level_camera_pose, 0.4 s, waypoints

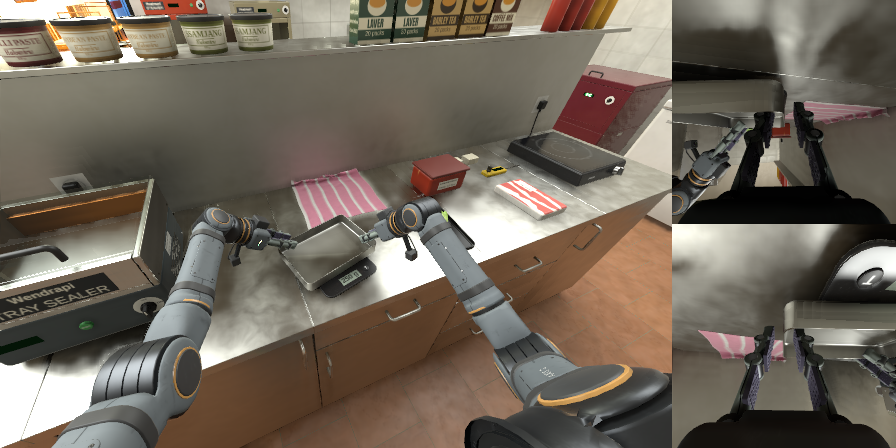R 99 543 554, -38 78 50, -79 0 -61, 26. L -141 545 536, 59 67 46, -61 0 79, 26. Camera 1457, 0 67 74, 100 0 0
R525636389462578550421500439026 L465636384559567546439500579026

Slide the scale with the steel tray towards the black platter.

R525631388 L465632383
